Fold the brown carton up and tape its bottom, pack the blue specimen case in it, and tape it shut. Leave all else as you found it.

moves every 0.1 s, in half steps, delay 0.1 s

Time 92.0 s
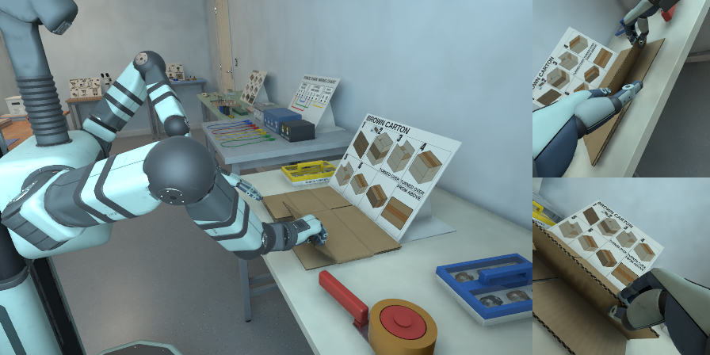C522 R522612422538580546577445532000t513532603i515542604m502542604r489541602e465534351 L469604462512599500401512505038t564432574i522384587m503379593r487388591e409507500

Rt501526487i501486493 Lt492493495m500495495r499496495
L498506499500498500500
L499524489500494497500t498498499i500497496
L503546476499488492500t499500501e554532454
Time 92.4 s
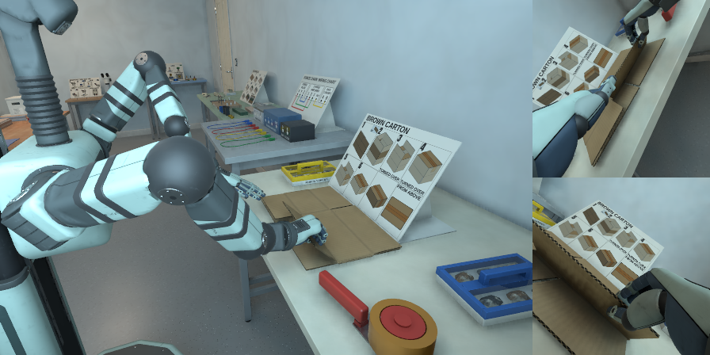C522 R522612422538580546577445532000t513532603i516542604m502542604r489541602e465534351 L469605462512599500401512505023t548413561i522383586m503371586r485379583e409507500

L508572464501484487500
L511586457500482484500
Ri500487494 L517580459500484484500
L525562471499488489500
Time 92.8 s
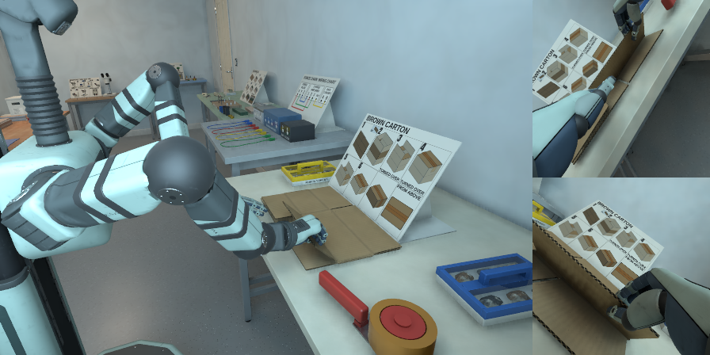C522 R522612422538580546577445532000t513532603i517542604m502542604r489541602e465534351 L471619455520598502402520494023t547413562i522383585m503371585r485379582e424517484

L533540489498494493500
Rt501526487i501485492 L539522505
L537512509
L529510507
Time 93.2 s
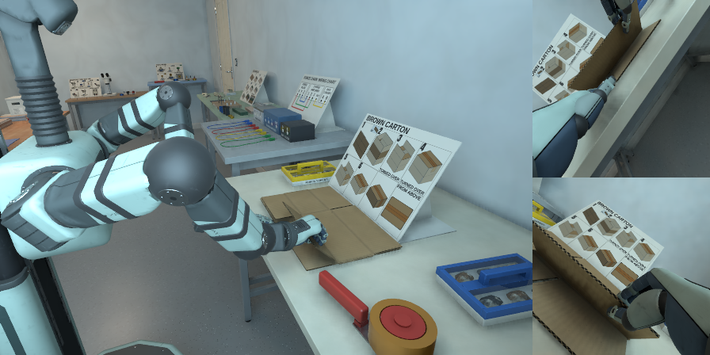C522 R522612422538580546577445532000t512532603i515542604m502542604r489541602e465534351 L479629451525597503404525489023t547413562i522383585m503371585r485379582e431528476

Ri500487493 L520506504
L511504502
L504502501500498500500
Li500497497
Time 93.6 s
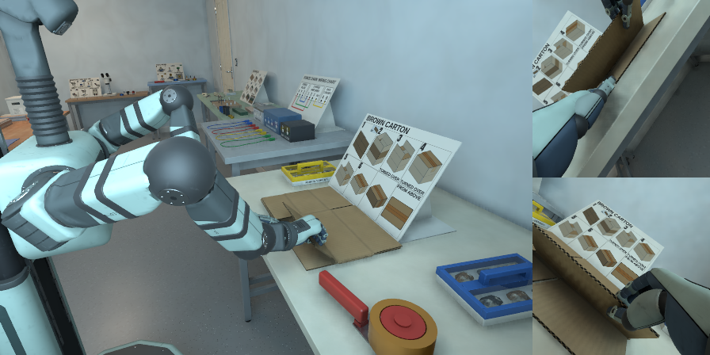C522 R522612422538580546577445532000t512531603i516542604m502542604r489541602e465534351 L484631452525597503404526489023t547413562i522382585m503371585r485379582e432530477

L497498500500500500500i500497496
Li500497496
L499500502
L499506502
